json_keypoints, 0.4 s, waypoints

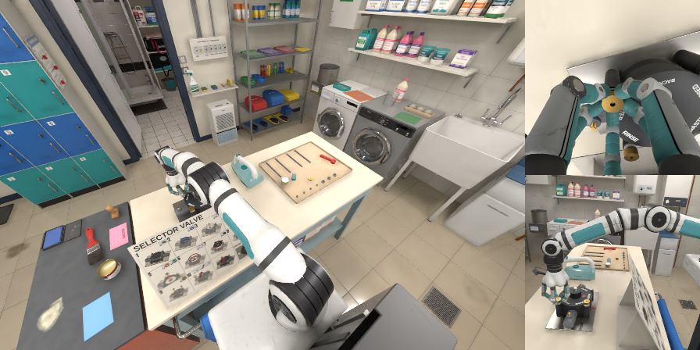R 781 146 99, 0 -1 -100, -93 -36 0, 22, tips 0 -18 145, 17 -5 145, 12 15 145, -11 15 145, -17 -6 145. Base. Head -33 44. Camera 13 143 856, 59 -39 -70, -55 -83 0
{"arm": {"points": [780.2, 148.0, 219.4, 800.2, 153.9, 99.4, 761.3, 139.0, 99.4], "thumb": [0.0, -18.1, 145.0], "index": [16.6, -5.3, 144.9], "middle": [11.6, 15.5, 145.3], "ring": [-10.9, 15.5, 145.2], "little": [-17.1, -5.9, 144.6]}, "base": [0.0, 0.0, 0.000], "head": [-0.584, 0.776]}

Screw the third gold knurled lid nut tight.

{"arm": {"points": [781.0, 148.6, 221.2, 801.7, 155.3, 101.2, 761.0, 138.5, 101.3], "thumb": [0.0, -19.1, 145.0], "index": [17.6, -5.3, 144.9], "middle": [11.6, 16.5, 145.3], "ring": [-10.9, 16.5, 145.2], "little": [-18.1, -5.9, 144.6]}, "base": [-0.1, -0.2, 0.000]}
